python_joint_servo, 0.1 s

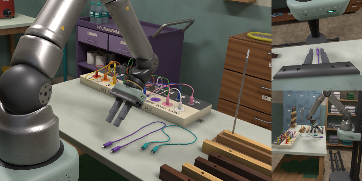R joints -22 40 -24 115 15 70 -11, 350 21 86, -66 1 -75, 2 100 -1, 25. Torso joints 510. Camera -323 -643 573, 70 60 -37, 67 -74 6
arm.servo_j([-0.384, 0.703, -0.416, 2.016, 0.257, 1.224, -0.198])
arm.gripper.move(0.025)
torso.move(0.510)

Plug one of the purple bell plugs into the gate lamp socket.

arm.servo_j([-0.367, 0.807, -0.386, 1.986, 0.263, 1.241, -0.218])
